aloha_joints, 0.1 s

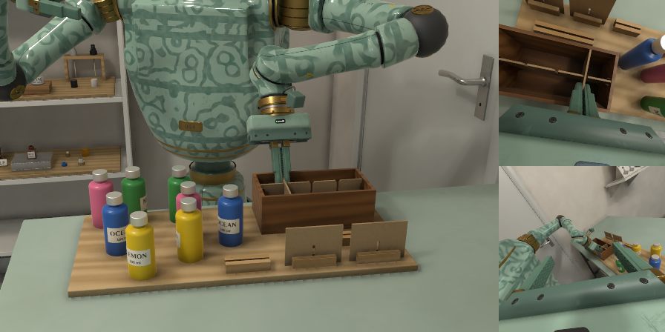R joints 54 30 -12 119 -97 91 -38, 412 -85 1226, -2 98 -18, 98 -2 -19, 110. L joints 94 62 -104 133 -164 100 70, 443 289 927, 44 20 -87, 40 -91 -1, 2. Torso joints 315. Base. Camera 1441 506 1370, -89 -25 -38, -27 96 1
[1.634, 1.090, -1.821, 2.319, -2.859, 1.742, 1.221, 0.02, 0.942, 0.526, -0.202, 2.074, -1.700, 1.595, -0.662, 1.00, 0.315, 0.000, 0.000, 0.000]

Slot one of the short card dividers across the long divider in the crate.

[1.633, 1.089, -1.821, 2.317, -2.859, 1.740, 1.221, 0.17, 0.942, 0.526, -0.202, 2.073, -1.700, 1.595, -0.662, 1.00, 0.315, 0.000, 0.000, 0.000]
